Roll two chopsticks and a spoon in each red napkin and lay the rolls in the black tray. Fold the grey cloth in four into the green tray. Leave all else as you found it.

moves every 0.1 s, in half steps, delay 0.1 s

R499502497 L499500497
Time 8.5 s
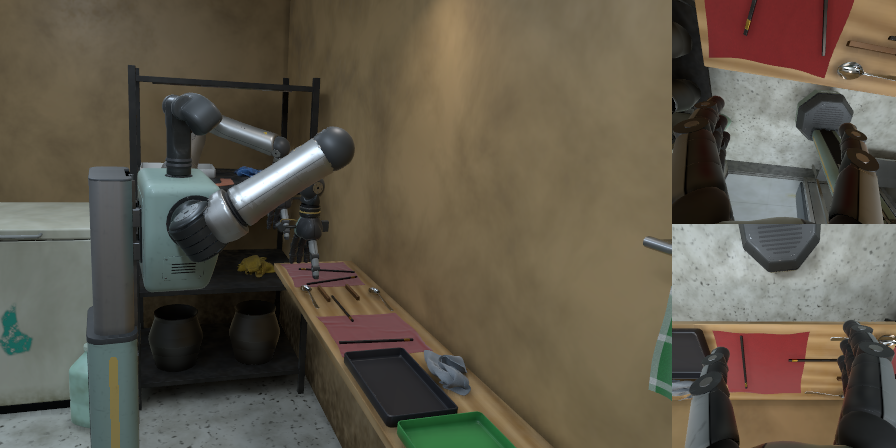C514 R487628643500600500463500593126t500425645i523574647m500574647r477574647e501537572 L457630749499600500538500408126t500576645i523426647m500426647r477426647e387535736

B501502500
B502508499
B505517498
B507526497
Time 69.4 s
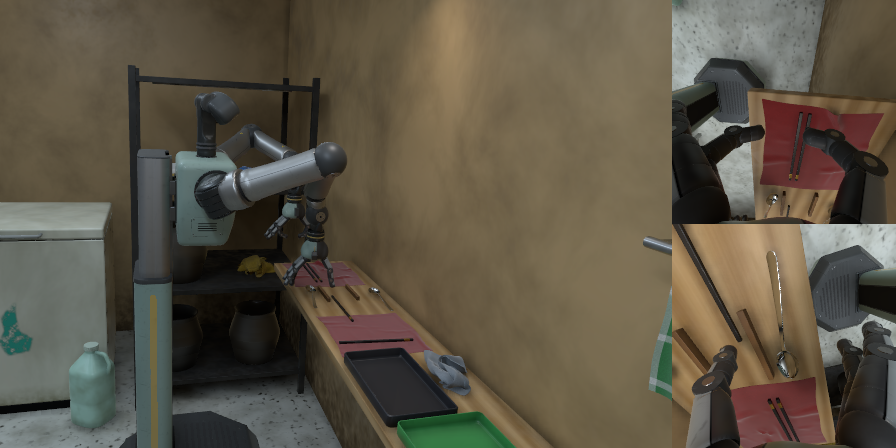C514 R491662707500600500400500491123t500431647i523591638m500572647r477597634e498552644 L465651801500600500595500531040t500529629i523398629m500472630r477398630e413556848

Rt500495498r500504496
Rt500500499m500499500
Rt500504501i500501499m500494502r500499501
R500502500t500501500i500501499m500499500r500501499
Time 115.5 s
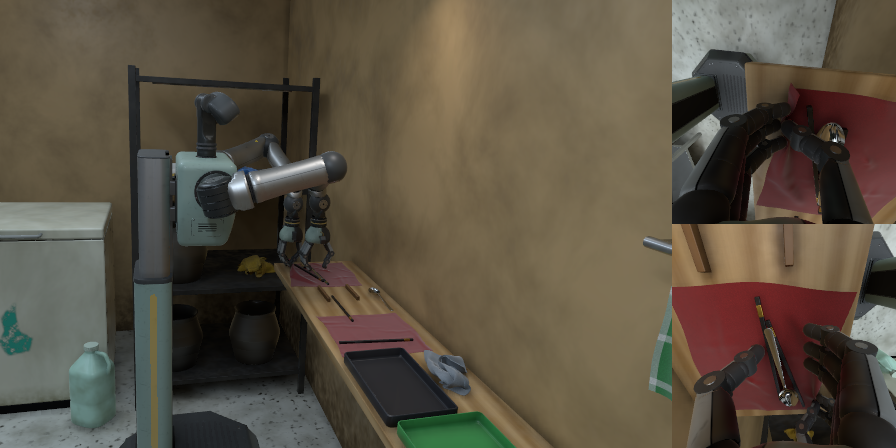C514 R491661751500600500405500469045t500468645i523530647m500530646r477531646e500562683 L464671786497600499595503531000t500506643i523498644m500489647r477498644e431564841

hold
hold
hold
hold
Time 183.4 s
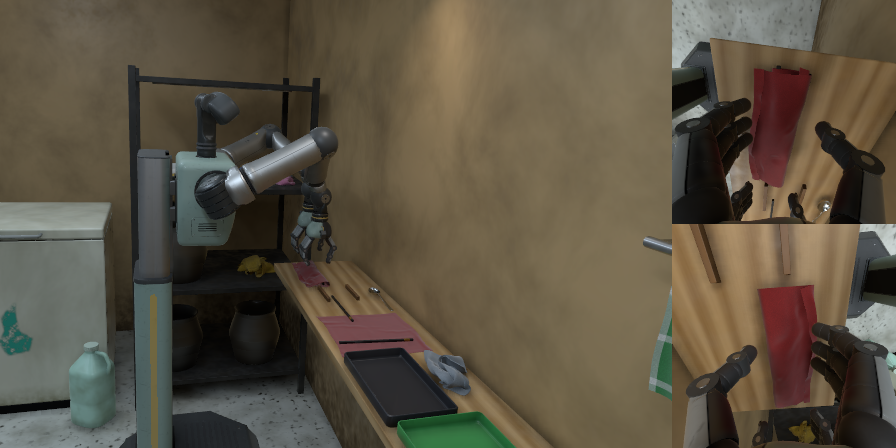C514 R492655749500600500404500473063t500459645i523539646m500540646r477539646e492544684 L482656786500600500594500534074t500546645i523455647m500455647r477455646e434554835

R503524508t500501500 L500524500500504500500t500498500i500502500m500502500r500502500
R506532510i500499500m500499500r500499500 L503532499500506500500t500497500
R508534511m500498500 L503536499500508500500t500493500i500503500m500503500r500503500
R505532509t500503500i500498500r500498500 L502532501501506498500t500499500i500501500m500501500r500501500
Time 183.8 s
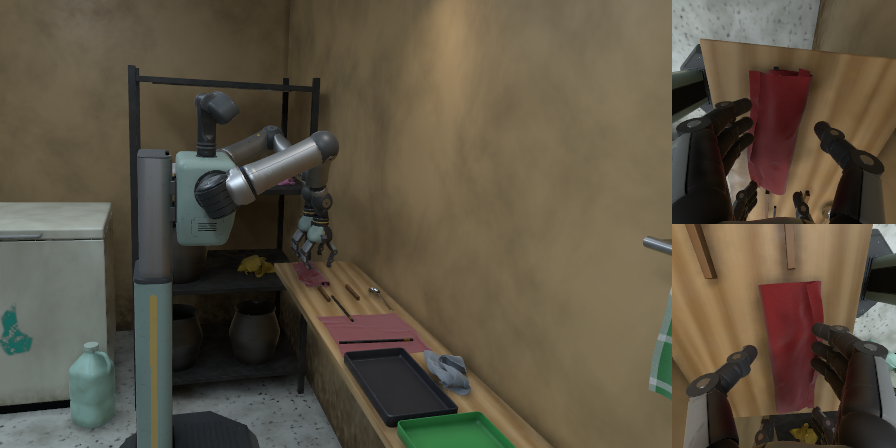C514 R494661751500600500404500473062t500459645i523539646m500539646r477539646e492547687 L482661787500600500595500531071t500545645i523456647m500456647r477456646e436556834

R504528506t500501500i500499500r500499500 L501528498501504498500t500496500i500503500m500503500r500503500
R501524503 L499526497t500501500i500501500m500501500r500501500
R500520500 L498522499500502500500
R499518497 L498518499t500502500
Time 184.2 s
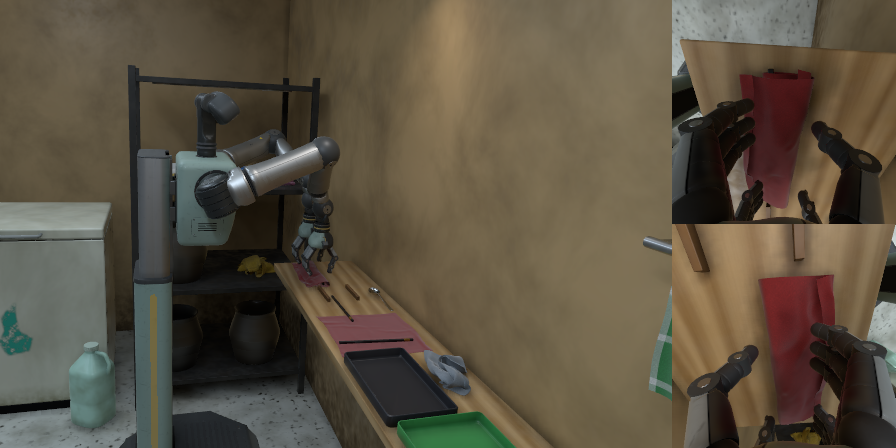C514 R494667753500600500404500473060t500460645i523538646m500538646r477538646e494553690 L482668787500600500596500527066t500542645i523458647m500458647r477458646e438560834

R497518496 L498518499
R498516499 L499516497
R498514499 L499514497
R499512497 L498514499
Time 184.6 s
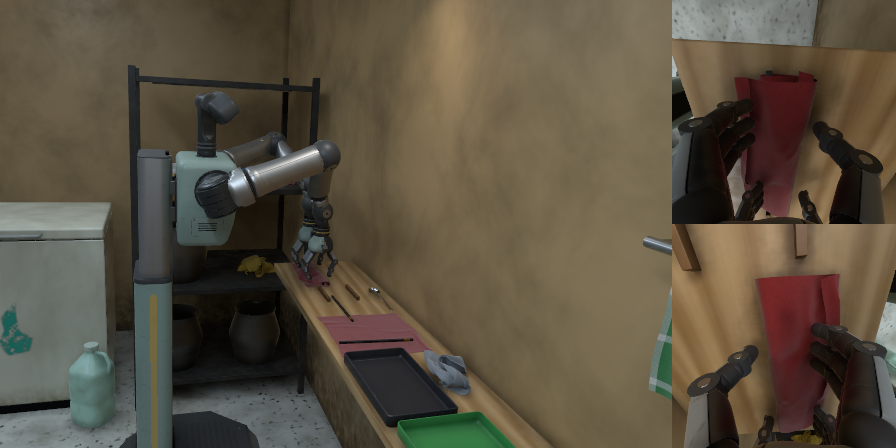C514 R494670753500600500404500473060t500460645i523538646m500538646r477538646e494555691 L482671787500600500596500527068t500543645i523458647m500458647r477458646e439562834

R499512497 L498512499
hold
hold
hold
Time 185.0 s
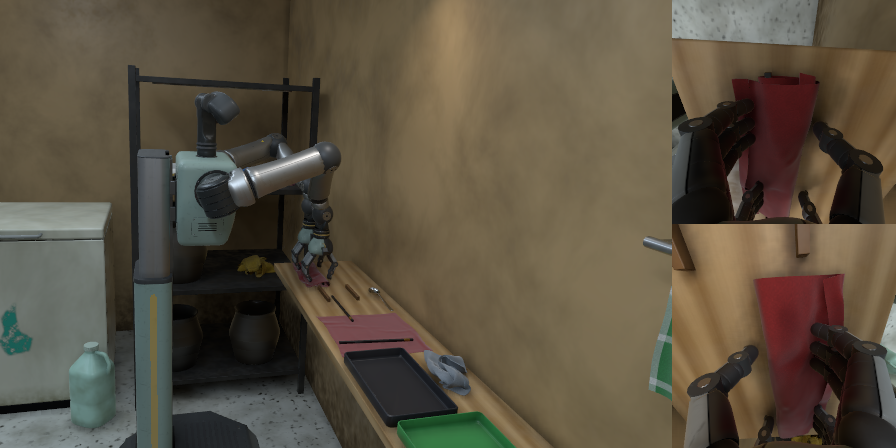C514 R494672753500600500404500473060t500460645i523538646m500538646r477538646e495556691 L482672787500600500596500527068t500543645i523458647m500458647r477458646e440563834

Rt500503500i500497500m500497500r500497500 Lt500499500
Ri500498500m500498500r500498500 Lt500496500i500502500m500502500r500502500
Rt500501500i500499500m500499500 Lt500499500i500501500m500501500
Rt500501500i500499500m500499500 Lt500498500i500501500m500501500
Rt500505500i500497500m500497500r500498500 Lt500495500i500503500m500503500r500503500
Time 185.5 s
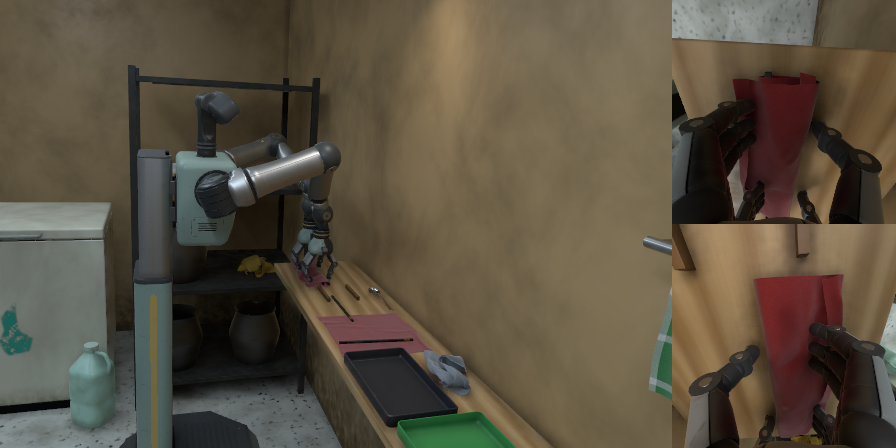C514 R494671753500600500404500473056t500462645i523537646m500536646r477537646e494556691 L482672787500600500596500527065t500542645i523459647m500459647r477460646e440563834

Rt500503500r500497500 Lt500497500
Rt500501500i500499500m500499500r500499500 Li500501500m500501500r500501500
Rt500504499i500497500m500497500r500497500 Lt500495500i500503500m500503500r500503500
Rt500502500m500498500 Lt500492499i500505500m500505500r500505500
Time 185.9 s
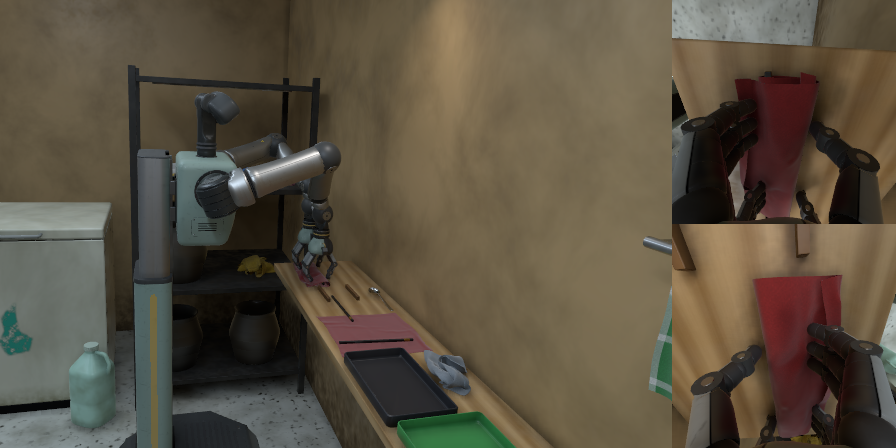C514 R494671753500600500404500473052t500465645i523535646m500534646r477535646e494556691 L482672787500600500596500527060t500539645i523461647m500461647r477462646e440563834

Rt500502500i500499500m500499500r500499500 Lt500492499
Rt500506500i500497500m500497500r500497500 Lt500493499i500505500m500505500r500505500
Rt500502500 Lt500494499i500505499m500505499r500505499
Ri500499500m500499500r500499500 Lt500496500r500504500
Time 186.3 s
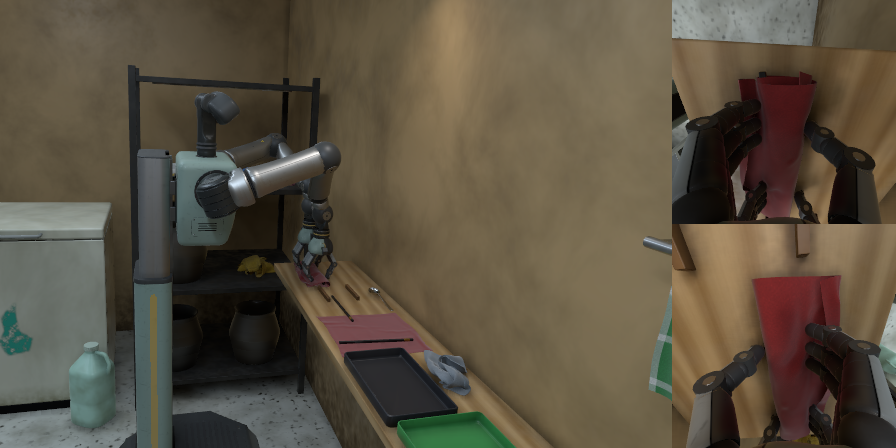C514 R494671753500600500404500473045t500469645i523532646m500532647r477532646e494556691 L482672787500600500596500527047t500531644i523466647m500467647r477467646e440563834

Rt500504500i500497500m500497500r500498500 Lt500498500i500503500m500503500r500503500
Rt500507499i500496500m500496500r500496500
Rt500507498i500496499m500496499
Rt500507498i500496499m500496499r500495499 Lt500500501
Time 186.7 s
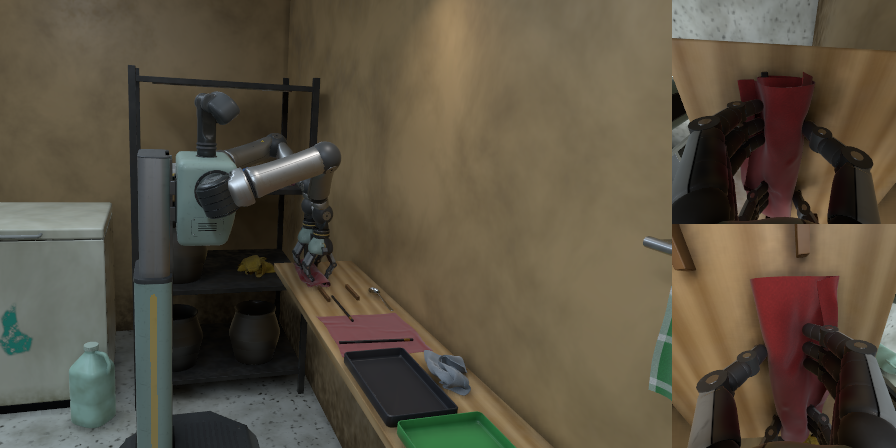C514 R494671753500600500404500473038t500473644i523528646m500528646r477529646e494556691 L482672787500600500596500527042t500529644i523468646m500470646r477470646e440563834

Rt500505499i500496499m500496499r500496499 Lt500502500
Rt500504500 Lt500501500i500503500m500502500r500501500
Rt500503500i500497500m500497500r500497500 Lt500498500i500501500m500501500
Rt500503500i500497500m500497500r500497500 Lt500494499i500503500m500502500r500503500
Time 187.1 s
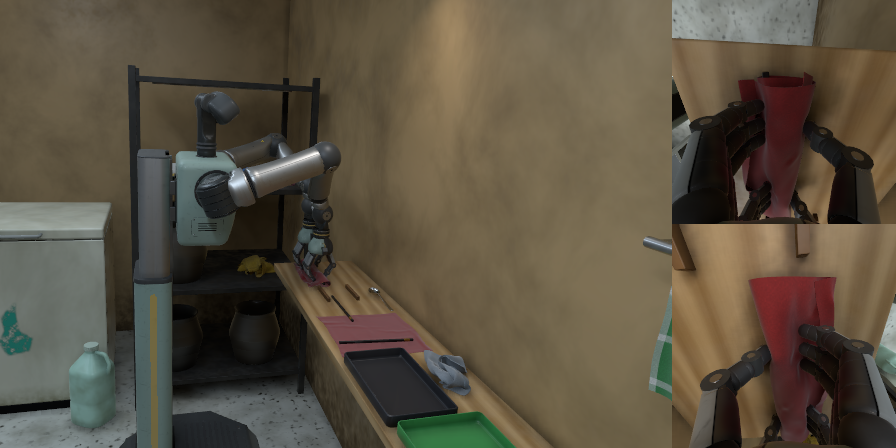C514 R494671753500600500404500473028t500479643i523525645m500525645r477525646e494556691 L482672787500600500596500527042t500530644i523470646m500471646r477471646e440563834

Rr500497500 Lt500492499m500503500
Rt500503500i500497500m500497500r500497500 Lt500492499i500504500r500503500
Rr500497500 Lt500493499m500504500r500503500
Rt500503500i500498500m500497500 Lt500494499i500504499m500505499r500504499
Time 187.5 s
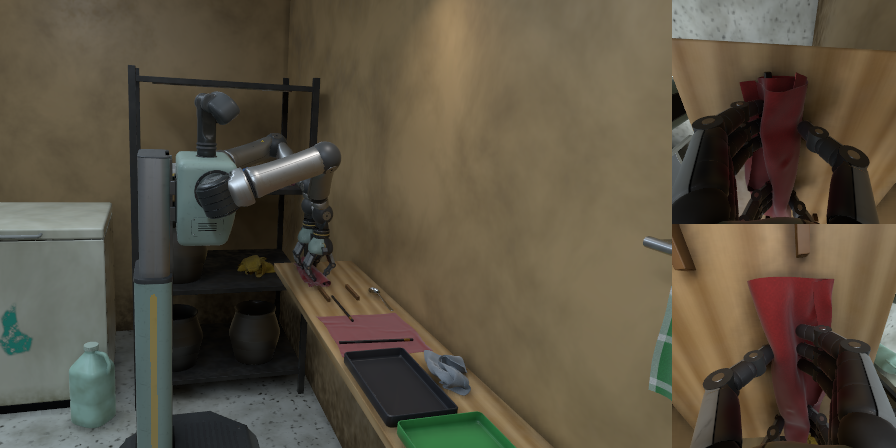C514 R494671753500600500404500473023t500481643i523521645m500522646r477522646e494556691 L482672787500600500596500527034t500524644i523472647m500473646r477474646e440563834

Ri500498500m500497500r500498500 Lt500495499i500504499m500505499
Rt500503500i500498500r500498500 Lt500495499i500504499m500505499r500503500
Ri500498500m500497500r500497500
Rt500503500i500498500 Lt500496499i500502500m500504499r500502500
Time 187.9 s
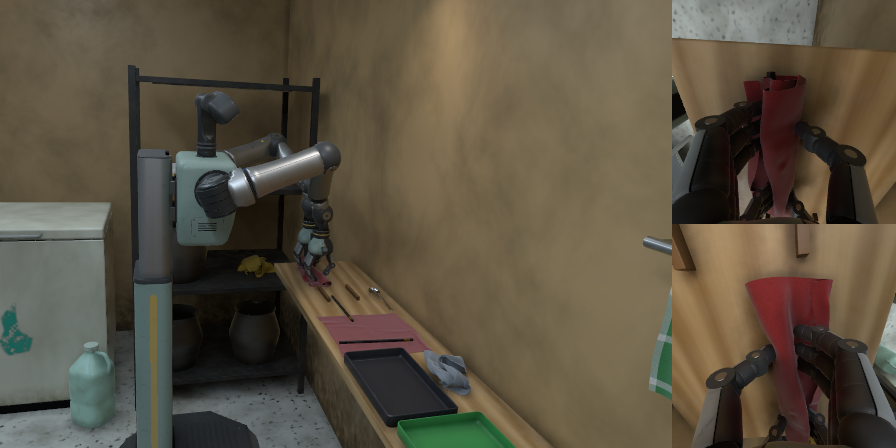C514 R494671753500600500404500473017t500484643i523519645m500519646r477520646e494556691 L482672787500600500596500527027t500520643i523476646m500476646r477478646e440563834

Ri500497500m500497500r500497500 Lt500496499i500502500m500504499r500503499
Rt500503499 Li500502500r500502500
Ri500497500m500497500r500498500 Li500502500m500504500r500502500
Rr500498500 Lt500497500
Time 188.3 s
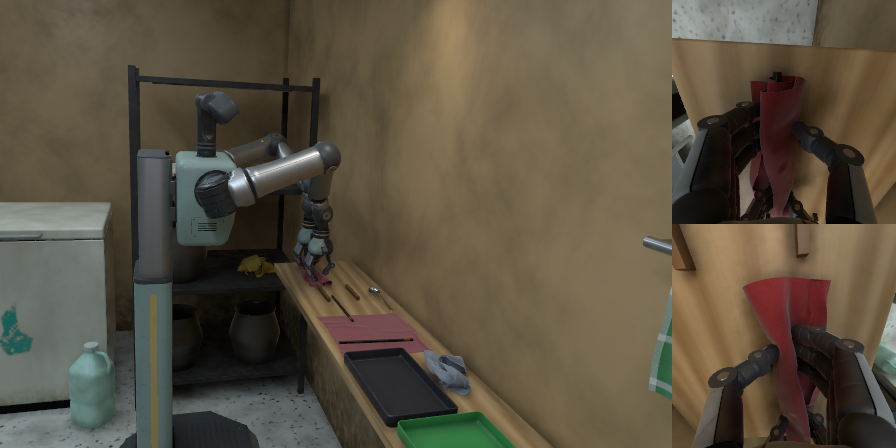C514 R494671753500600500404500473013t500486643i523516645m500517646r477517646e494556691 L482672787500600500596500527023t500518643i523478646m500477646r477480646e440563834

Rt500502500r500498500 Li500502500r500502500
Rt500502500i500499500m500498500r500498500 Lm500504499
Rt500502500i500499500 Lt500497500i500502500r500502500
Rt500502500i500498500m500497500r500498500 Lm500505499
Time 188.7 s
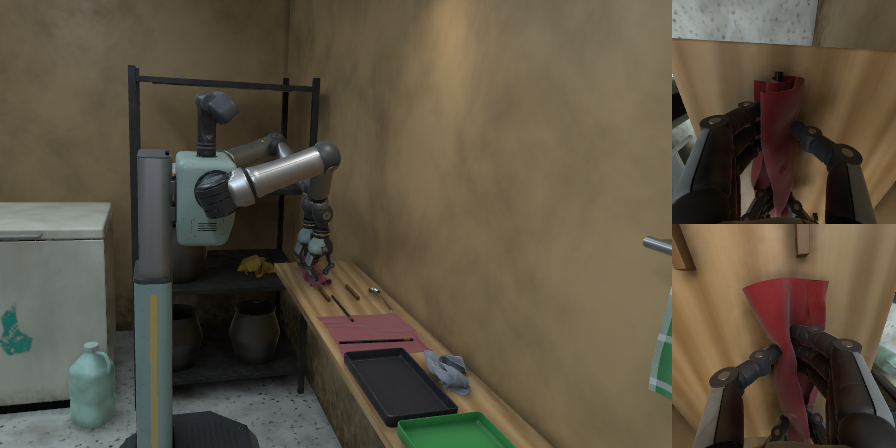C514 R494671753500600500404500473011t500488642i523515645m500516646r477516646e494556691 L482672787500600500596500527021t500516643i523480646m500478646r477481646e440563834

Rt500502500m500497499
Rt500502500r500497499 Lt500499500m500504500
Rt500502500i500499500m500497499
Rt500502500i500499500 Lt500501501i500500501
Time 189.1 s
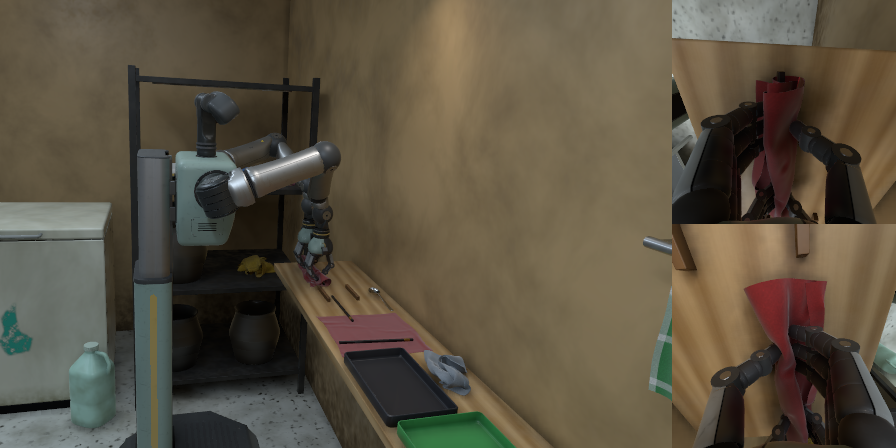C514 R494671753500600500404500473008t500489643i523513645m500515646r477515646e494556691 L482672787500600500596500527019t500516643i523481646m500479646r477482646e440563834

Lt500502501i500499501m500502500r500499501
Ri500499500r500498500
Rt500502500 Lt500502501
Ri500499500m500497500
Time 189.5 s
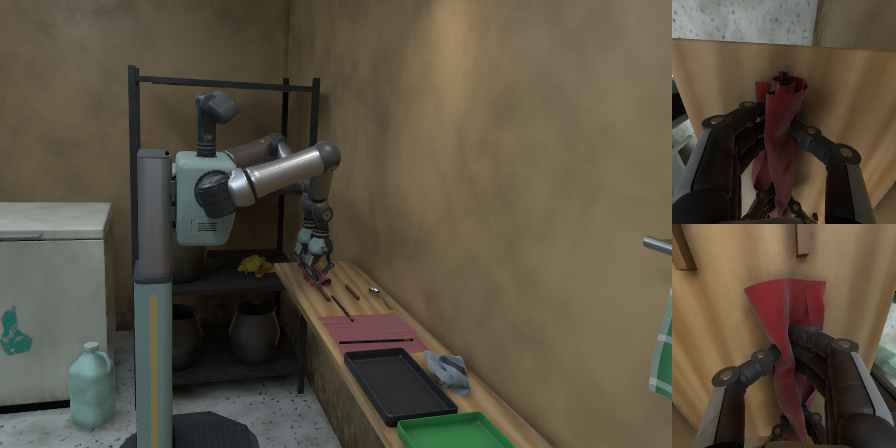C514 R494671753500600500404500473007t500489643i523512645m500514646r477514646e494556691 L482672787500600500596500527018t500516643i523480646m500481646r477481646e440563834

Rr500497500
Rt500503499i500499500m500496499r500497499 Lt500502501
Ri500498500
Rr500497499
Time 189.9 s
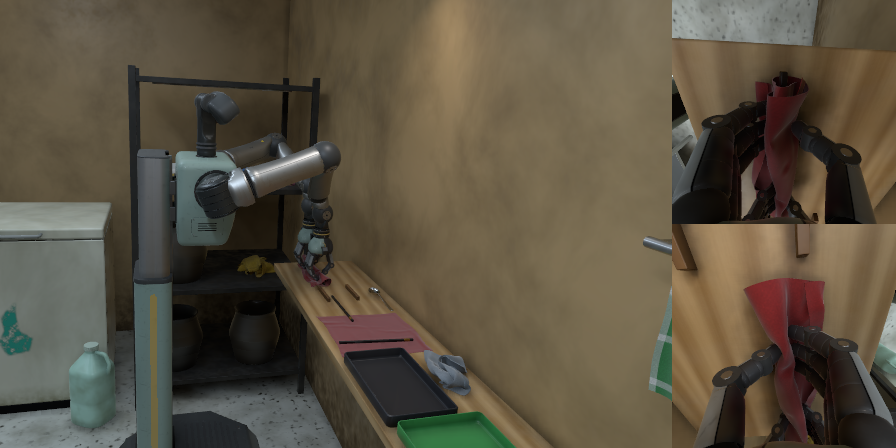C514 R494671753500600500404500473007t500490643i523512646m500514646r477514646e494556691 L482672787500600500596500527019t500518644i523480646m500481646r477481646e440563834

hold
hold
hold
hold
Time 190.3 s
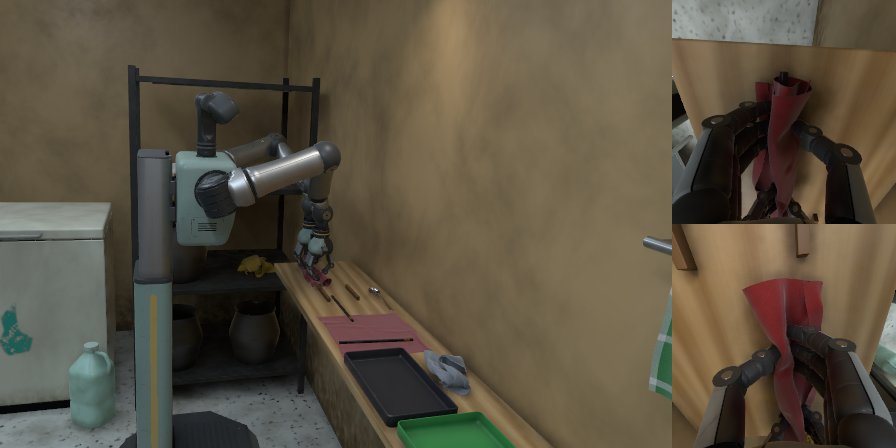C514 R494671753500600500404500473006t500490643i523511646m500514646r477513646e494556691 L482672787500600500596500527020t500518645i523480646m500481646r477481646e440563834

hold
hold
hold
hold
hold
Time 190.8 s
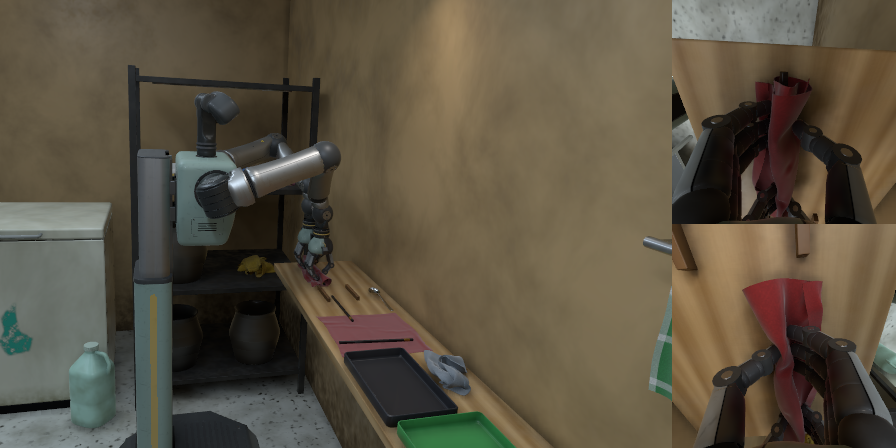C514 R494671753500600500404500473006t500490643i523510646m500514646r477513646e494555691 L482672787500600500596500527020t500519645i523480646m500481646r477481646e440563834

hold
hold
hold
hold
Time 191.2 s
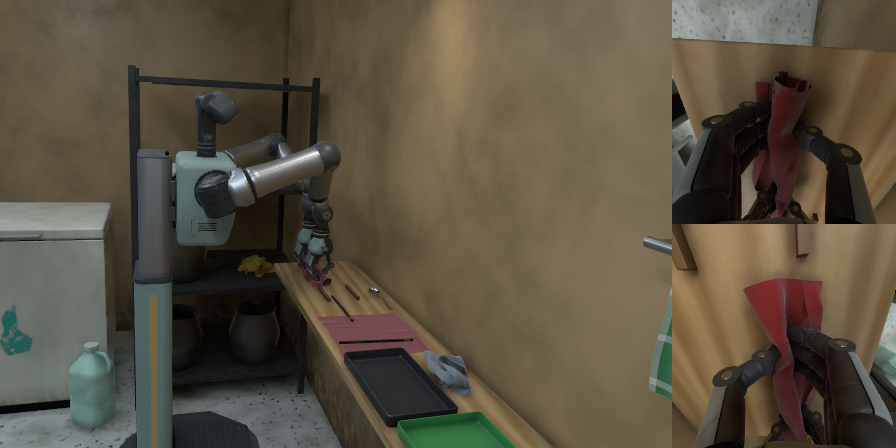C514 R495671753500600500404500473006t500490643i523510646m500514646r477513646e494555691 L482672787500600500596500527020t500519645i523480646m500481646r477481646e440563834

hold
hold
hold
hold
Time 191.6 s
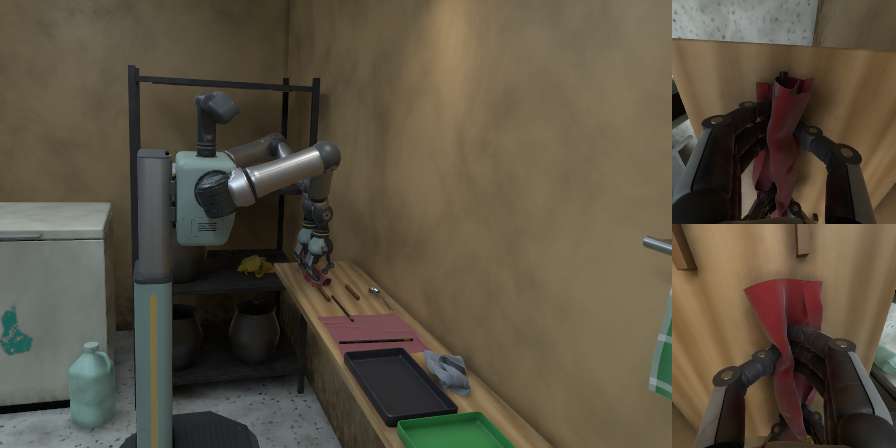C514 R494671753500600500404500473006t500490643i523510646m500514646r477513646e494556691 L482672787500600500596500527020t500519645i523480646m500481646r477481646e440563834

hold
hold
hold
hold
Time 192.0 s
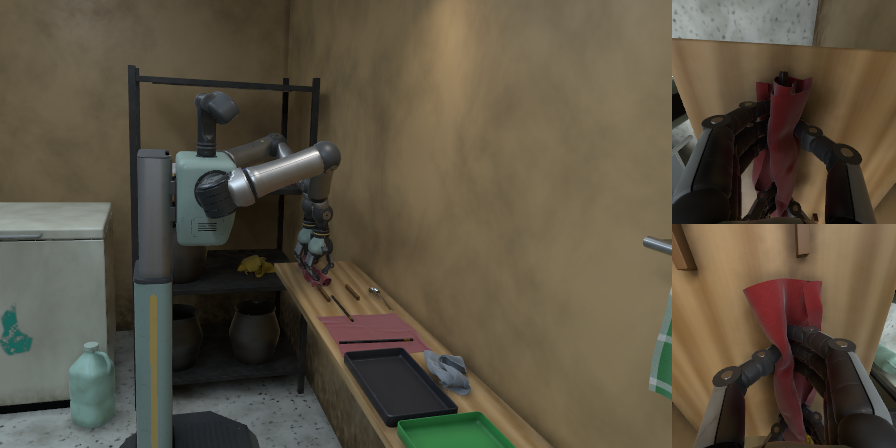C514 R494671753500600500404500473006t500490643i523510646m500514646r477513646e494555691 L482672787500600500596500527020t500519645i523480646m500481646r477481646e440563834

hold
hold
hold
hold
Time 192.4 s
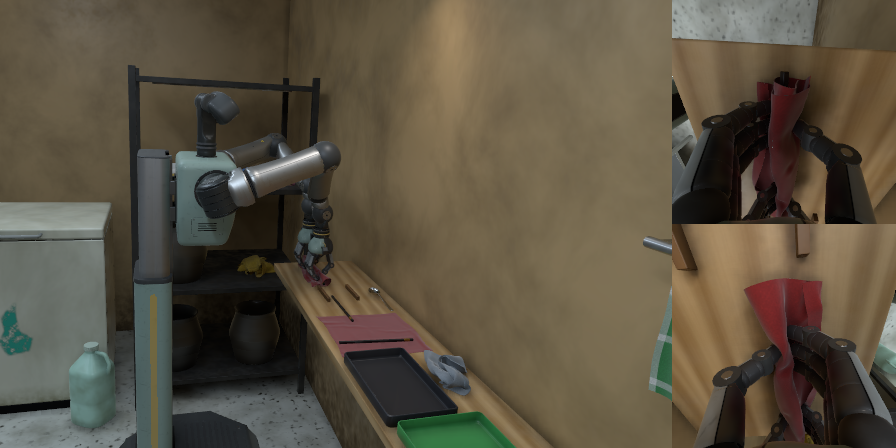C514 R494671753500600500404500473006t500490643i523510646m500514646r477513646e494556691 L482672787500600500596500527020t500519645i523480646m500481646r477481646e440563834

hold
hold
hold
hold
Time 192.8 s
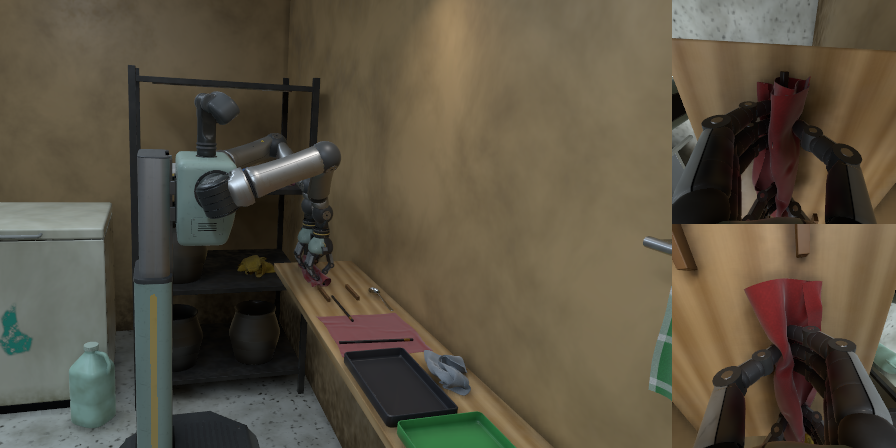C514 R494671753500600500404500473006t500490643i523510646m500513646r477513646e494556691 L482672787500600500596500527020t500519645i523480646m500481646r477481646e440563834

hold
hold
hold
hold
